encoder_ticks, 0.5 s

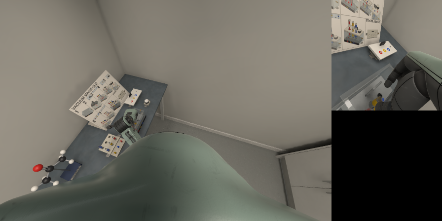R joints -47 -2 119 -24 -84 35, 448 292 989, 6 2 -100, 99 14 6, 23, tips 19 26 148, 20 83 150, 8 53 84, -14 50 74. Torso joints 784. Base. Camera 98 6 1749, 52 5 -86, 9 -100 0
1513,2026,3399,1774,1096,2443,23,19,26,148,20,83,150,8,53,84,-14,50,74,784,0,0,2048

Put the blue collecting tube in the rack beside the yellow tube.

1299,2077,3363,1664,982,2614,26,19,25,148,19,87,150,8,52,90,-14,48,79,784,0,0,2048
